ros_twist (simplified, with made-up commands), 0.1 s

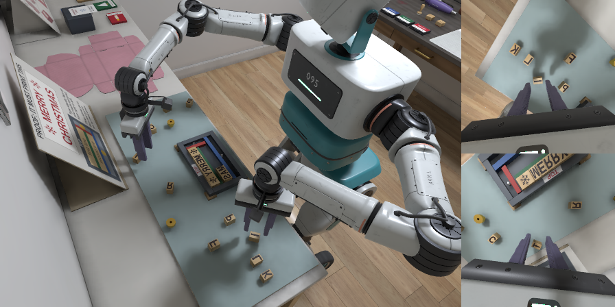R 572 -176 864, -1 0 -100, 61 79 0, 40. L 396 198 865, 0 0 -100, 76 -65 0, 40. Base. Camera 692 503 1626, -35 -56 -75, -88 47 7

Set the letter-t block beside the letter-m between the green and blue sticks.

right_twist: {linear: {x: 0.056, y: -0.041, z: 0.000}, angular: {x: -0.01, y: -0.03, z: -0.65}}
right_gripper: {position: 0.040}
left_twist: {linear: {x: 0.000, y: 0.000, z: 0.000}, angular: {x: 0.00, y: 0.00, z: 0.00}}
left_gripper: {position: 0.041}
cmd_vel: {linear: {x: 0.000, y: 0.000}, angular: {z: 0.00}}
